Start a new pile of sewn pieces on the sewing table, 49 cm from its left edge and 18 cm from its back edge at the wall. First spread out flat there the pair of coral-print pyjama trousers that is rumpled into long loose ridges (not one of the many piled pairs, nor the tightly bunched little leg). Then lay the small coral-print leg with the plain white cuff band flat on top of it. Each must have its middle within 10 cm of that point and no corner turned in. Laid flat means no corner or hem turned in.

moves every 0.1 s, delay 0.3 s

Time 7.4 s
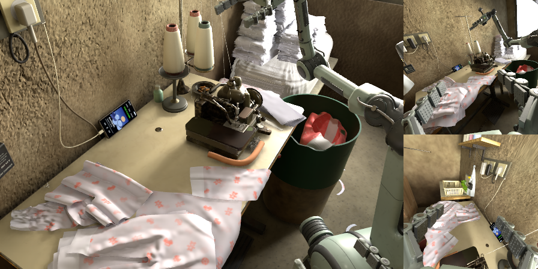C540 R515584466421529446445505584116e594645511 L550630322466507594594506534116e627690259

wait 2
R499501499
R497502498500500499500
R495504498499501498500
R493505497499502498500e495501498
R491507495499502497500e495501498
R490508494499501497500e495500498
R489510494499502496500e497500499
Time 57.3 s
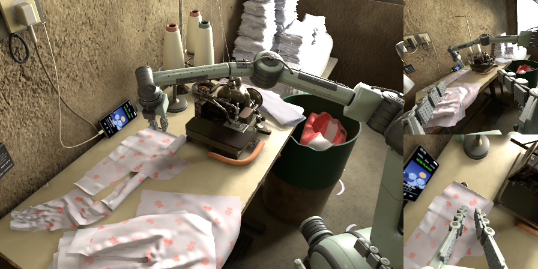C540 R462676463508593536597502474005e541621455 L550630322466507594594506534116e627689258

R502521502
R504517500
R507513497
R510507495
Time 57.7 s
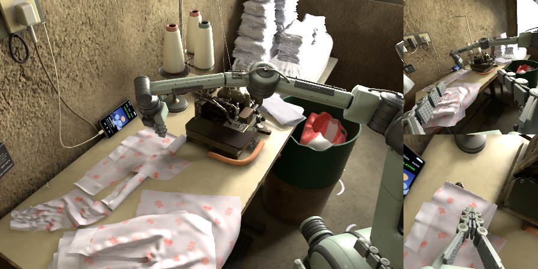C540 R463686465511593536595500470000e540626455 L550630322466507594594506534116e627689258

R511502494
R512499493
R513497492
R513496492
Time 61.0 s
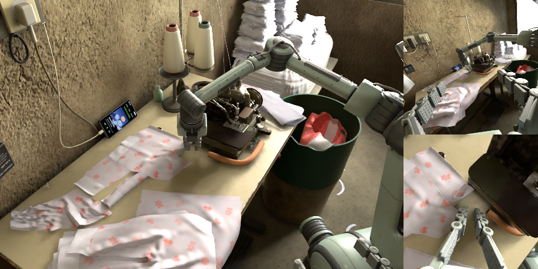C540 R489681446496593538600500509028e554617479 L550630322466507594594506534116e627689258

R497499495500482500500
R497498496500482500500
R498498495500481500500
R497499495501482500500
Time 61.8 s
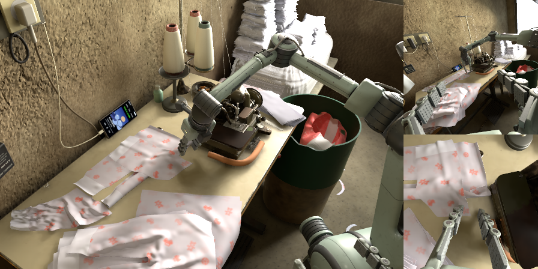C540 R486680442475592532579500561036e559617485 L550630322466507594594506534116e627689258

R497499495500481500500
R498499496500482500500e508499508
R498500496500482501500
R497500496500482501500
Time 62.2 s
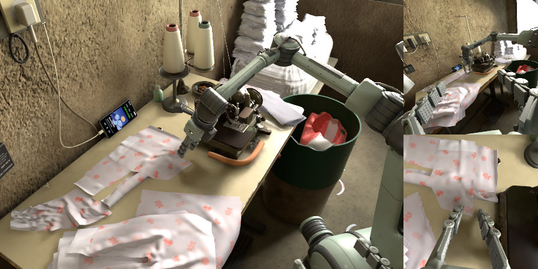C540 R485679440467591524559500581036e562618488 L550630322466507594594506534116e627689258

R497501497500482500500
R498501497500482501500
R498500497499482501500
R498500497499482501500
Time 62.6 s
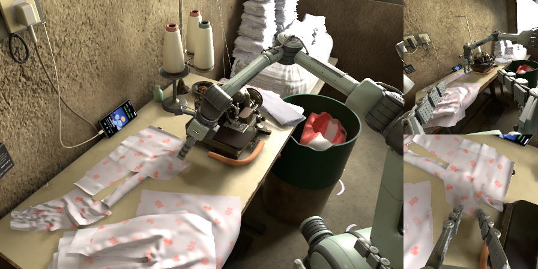C540 R484679438461591514535500594036e565619492 L550630322466507594594506534116e627689258

R498500497500482501500
R498501496500482501500
R498501496500482501500
R498501497500481501500
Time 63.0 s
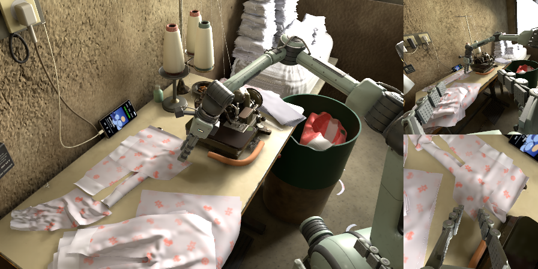C540 R483679437457590502508501600036e569622496 L550630322466507594594506534116e627689258

R497500497500481501500
R497500497499482501500e504500503
R498501497500483500500
R499500497500482501500
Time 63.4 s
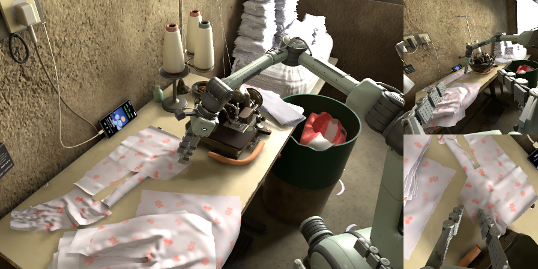C540 R482680435457590490479501598036e571624498 L550630322466507594594506534116e627689258

R498501497500481501500
R498501497500481501500
R498501497500482501500
R499501498500484500500
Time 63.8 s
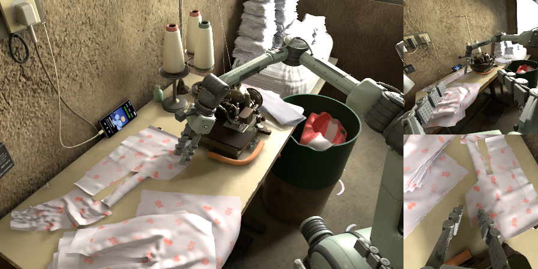C540 R481680434461589479453501588036e572625499 L550630322466507594594506534116e627689258

R499500498500487500500
R499500497500490501500
R499500499500494501500
R500500500500497500500
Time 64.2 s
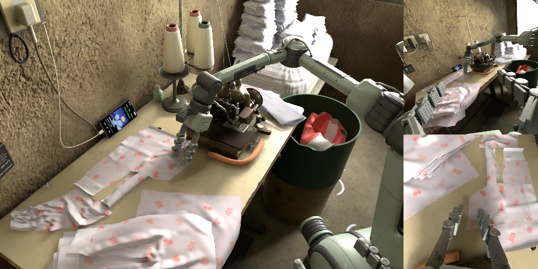C540 R480680433467589470433500574036e572626499 L550630322466507594594506534116e627689258

hold
hold
hold
Re501495500
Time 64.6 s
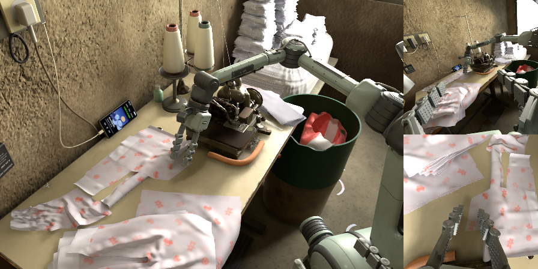C540 R480680432468589468429500570036e571626498 L550630322466507594594506534116e627689258

Re501489499
Re501486498
Re500485497
Re501484497
Re500484496
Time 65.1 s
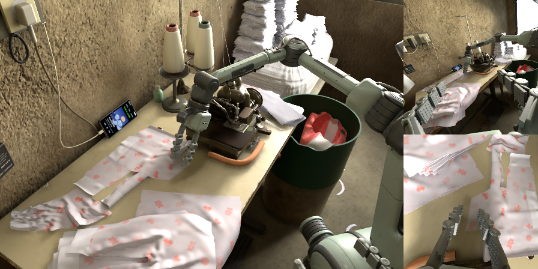C540 R480680432468589468429500570036e572622498 L550630322466507594594506534116e627689258

Re501484496
Re500484495
R500500500
hold
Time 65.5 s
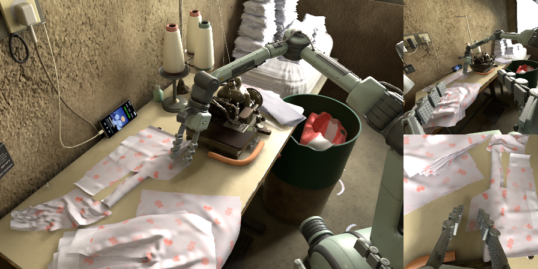C540 R480680432468589468429500570036e572615496 L550630322466507594594506534116e627689258

hold
hold
R500504500
R500510500
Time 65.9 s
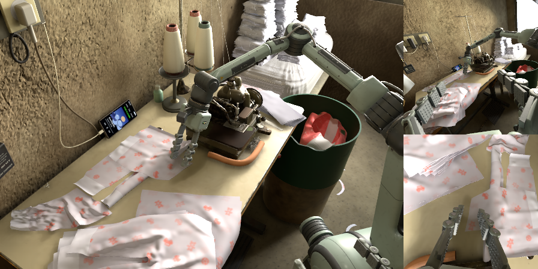C540 R480680432468589468429500570036e572613496 L550630322466507594594506534116e627689258

R500516500e499512503
R500519500e497517503
R500518500e498513502
R500513500e498510501
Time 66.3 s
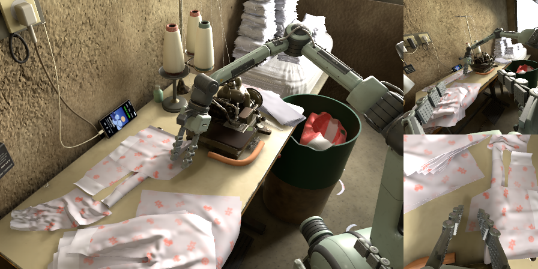C540 R480684432468589468429500570036e571615496 L550630322466507594594506534116e627689258

R500508500e499507501
R500506500e501505502
hold
hold
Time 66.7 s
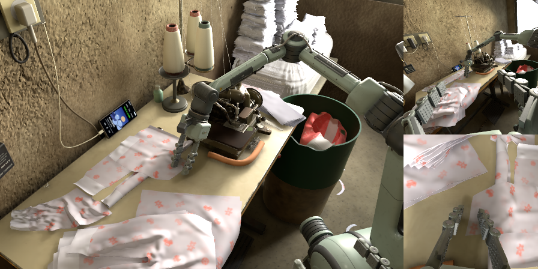C540 R480690432468589468429500570036e570620497 L550630322466507594594506534116e627689258

hold
hold
hold
R500501500
R499503499
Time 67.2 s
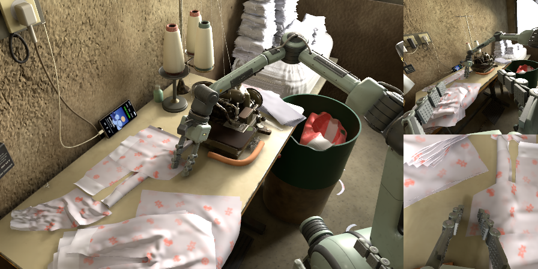C540 R480691432468589468429500570036e570621497 L550630322466507594594506534116e627689258

R499504498
R499504499500500499464
hold
R500505500
hold
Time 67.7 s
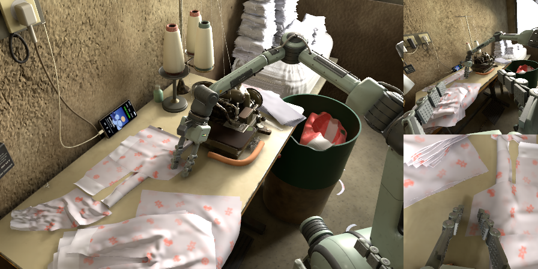C540 R480691432468589468429500570036e570621496 L550630322466507594594506534116e627689258

hold
hold
hold
hold
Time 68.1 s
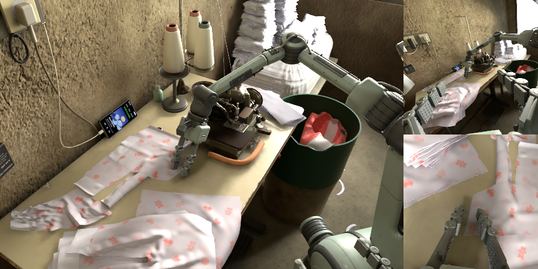C540 R480692432468589468429499570018e570621496 L550630322466507594594506534116e627689258

R500504499
hold
hold
hold
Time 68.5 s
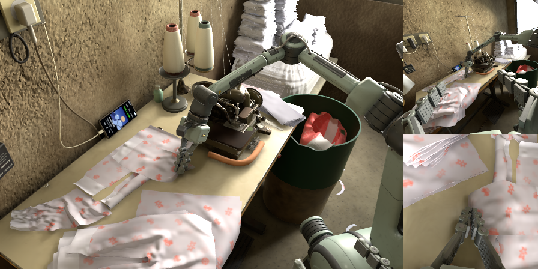C540 R480692431468589468429500570002e569621496 L550630322466507594594506534116e627689258

R500505499
hold
R501505500
hold
R501506500
hold
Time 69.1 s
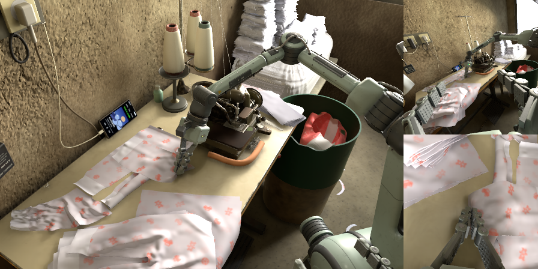C540 R479692431468589468429500570002e569621496 L550630322466507594594506534116e627689258

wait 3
R502504500499500499500
R504501499499499498500e501505502
R508496499498499497500e503508504
R511491498497499496500
R515490495496498495500
R518492493496497495500
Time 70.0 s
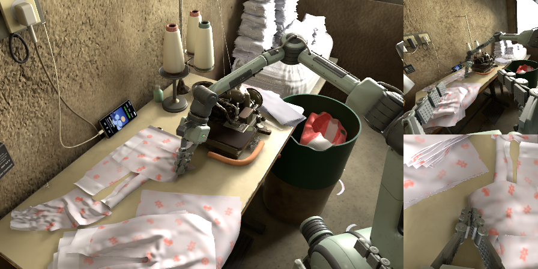C540 R481692431470589466428502570002e570623497 L550630322466507594594506534116e627689258

R522496490496497495500
R525499489496496494500
R526500488496496494500
R526500487495496493500
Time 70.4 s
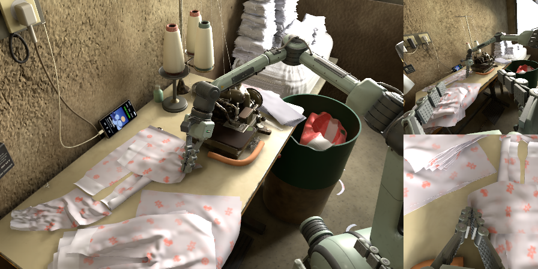C540 R488688429476589461427510567002e573624499 L550630322466507594594506534116e627689258

R526500487495496494500
R525500488496496494500
R519500492497498495500
R511500495498499497500
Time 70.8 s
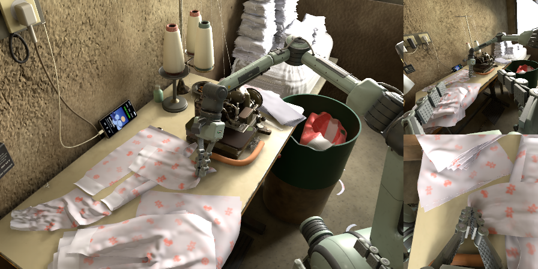C540 R499688423487588454424521562002e576625502 L550630322466507594594506534116e627689258

R505500497
R502500499500499499500
R500499500
hold
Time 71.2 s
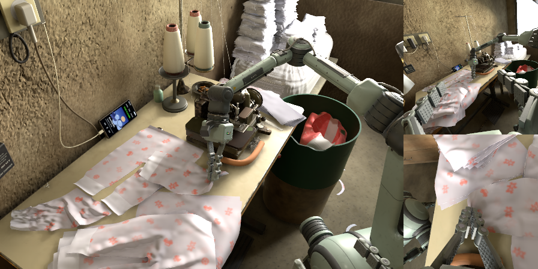C540 R506688420493586450424528559001e577626502 L550630322466507594594506534116e627689258

hold
R504500498
R510499496499499499500
R518498493499498498500
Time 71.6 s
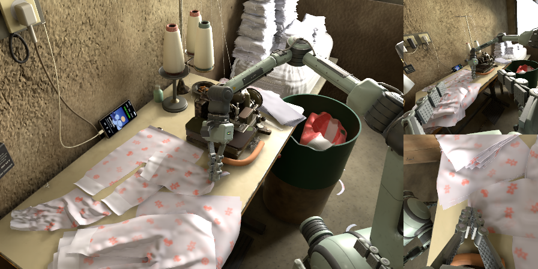C540 R506688420494586450424528558001e577626502 L550630322466507594594506534116e627689258

R525497491499497496500
R529497490498496495500e507498504
R530498489498496495500e507498504
R531499488499496495500
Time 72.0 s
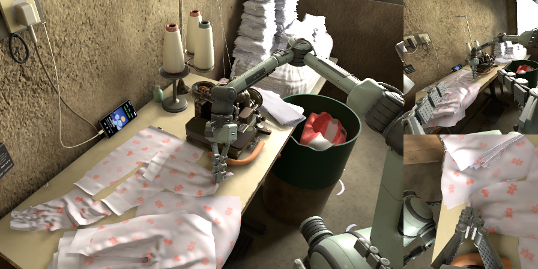C540 R512687417497586449423530557001e579627504 L550630322466507594594506534116e627689258

R532500489499495495500
R531502489499495495500
R531504490500496495500
R529505490500496495500
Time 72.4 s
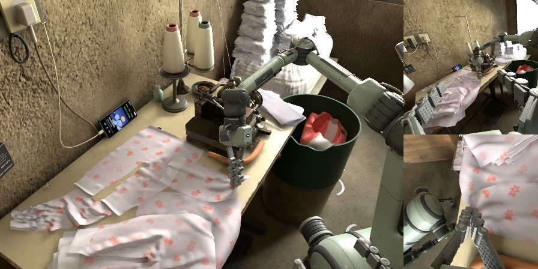C540 R525686412505585448422536551001e582627505 L550630322466507594594506534116e627689258

R527506490500496495500
R523508492500497496500
R519510493500497497500
R513508496500498498500
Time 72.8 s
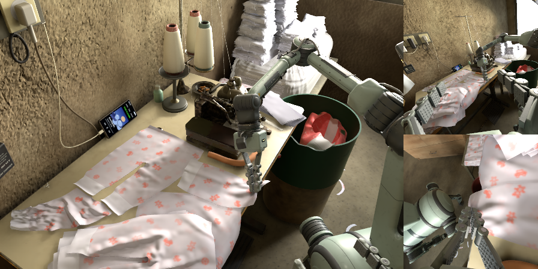C540 R539688408514584448422542546001e582628506 L550630322466507594594506534116e627689258

R507505497500499498500
R503503499500499499500
hold
hold
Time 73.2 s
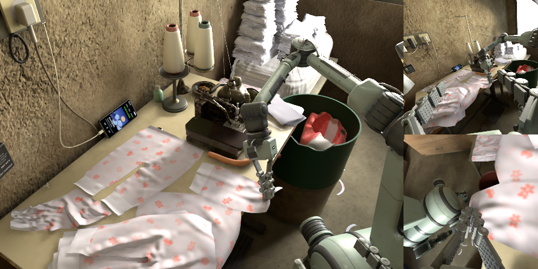C540 R546691405520584449422545544001e582629505 L550630322466507594594506534116e627689258

hold
hold
hold
R500500500500500500528
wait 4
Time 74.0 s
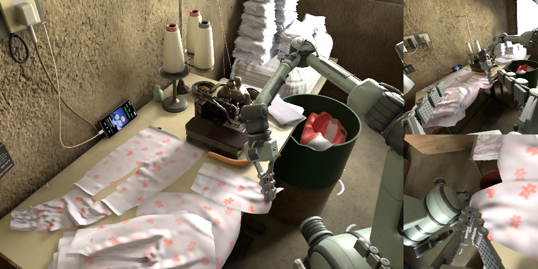C540 R546692405520584449422545543001e582629505 L550630322466507594594506534116e627689258

hold
hold
hold
hold
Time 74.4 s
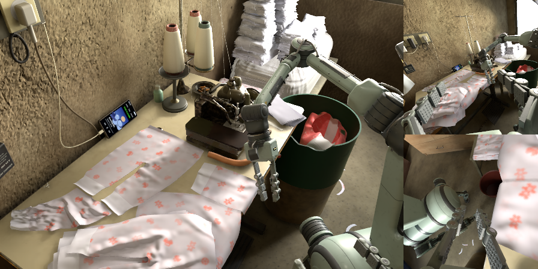C540 R546692405520584449422545543030e582629505 L550630322466507594594506534116e627689258

R500498500
R500496499
R501491499501501501500
R501486500501501502500
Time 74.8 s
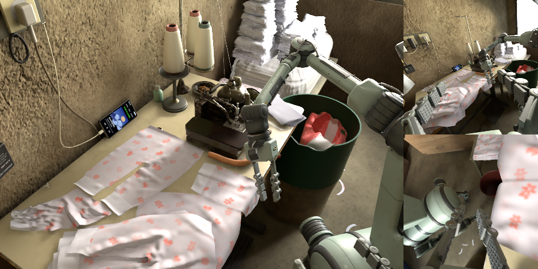C540 R546692405520584449422545543030e582629505 L550630322466507594594506534116e627689258

R495479502501500504500
R487475504502499506500
R477476509502499508500
R467479513502499510506e499490498
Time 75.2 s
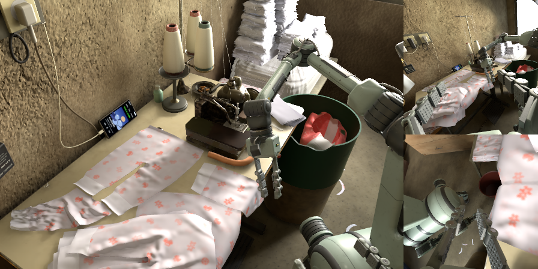C540 R546685405517585450421542545030e583628506 L550630322466507594594506534116e627689258

R459485516502498511500
R454491517502498511500
R452499517502498511500
R450504518503498511500
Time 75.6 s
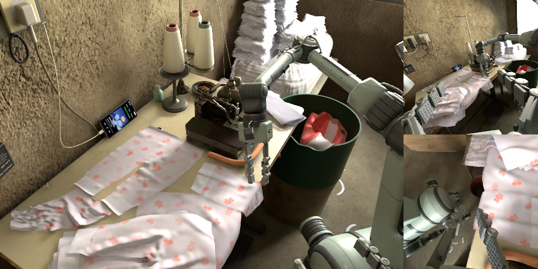C540 R532676410506588453415529544030e582625505 L550630322466507594594506534116e627689258

R451506518503498511500
R452506518502499511500
R457505516502499510500
R462505514502499509500e492496494
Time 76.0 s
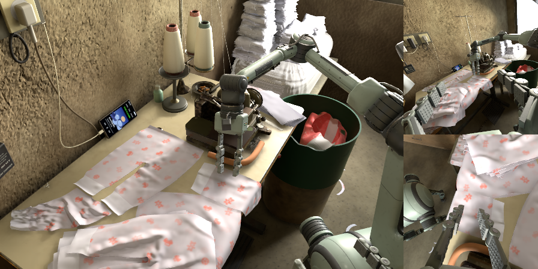C540 R511677418493590456410513542036e578623502 L550630322466507594594506534116e627689258

R472503510501499506500
R483502507501500504500
R493501503
hold
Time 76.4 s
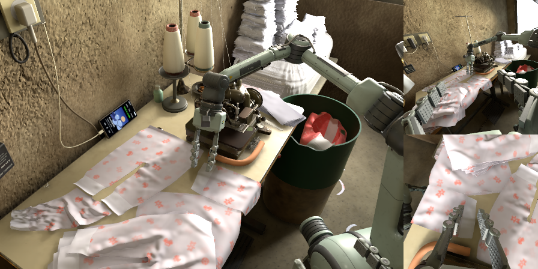C540 R494679425484589458408502540036e574622500 L550630322466507594594506534116e627689258

R500500500
hold
R500501500
R500503501
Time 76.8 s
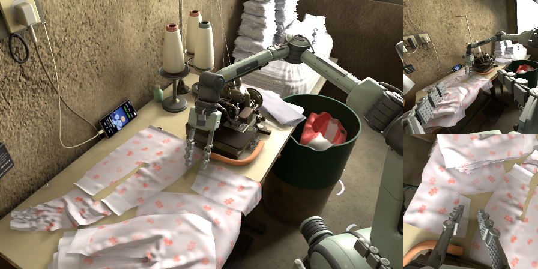C540 R493679425482589459408500540036e574622499 L550630322466507594594506534116e627689258

R500507503501499500500
R501513505
R502517507502499499500
R502518507502499499500
R501517505
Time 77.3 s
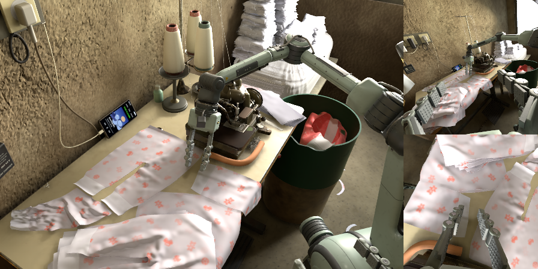C540 R493682427482590459408500539036e574623500 L550630322466507594594506534116e627689258

R500514503501499500500
R500511502
R500507501500500500500
R500504500
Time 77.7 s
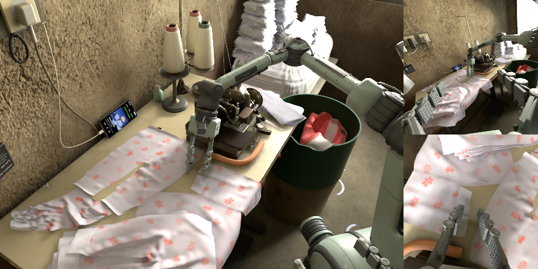C540 R493689429484591461408500538036e574625500 L550630322466507594594506534116e627689258

hold
hold
hold
hold
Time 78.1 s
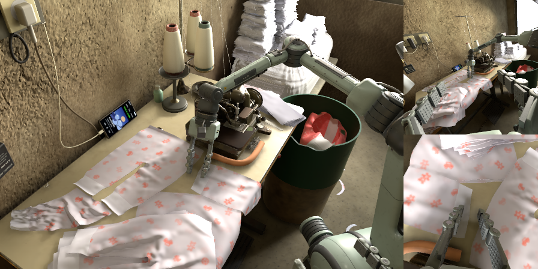C540 R493691429484591461407500538036e574626500 L550630322466507594594506534116e627689258

R500502499
hold
R500502500
R500503500500500500464
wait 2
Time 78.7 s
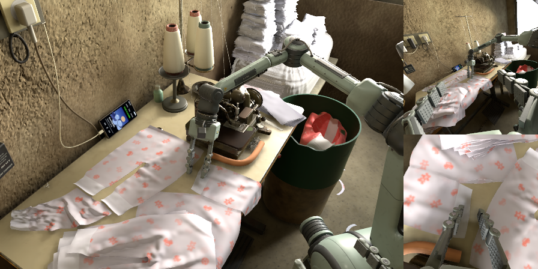C540 R493691429483590461407500538036e573626500 L550630322466507594594506534116e627689258

hold
hold
hold
hold
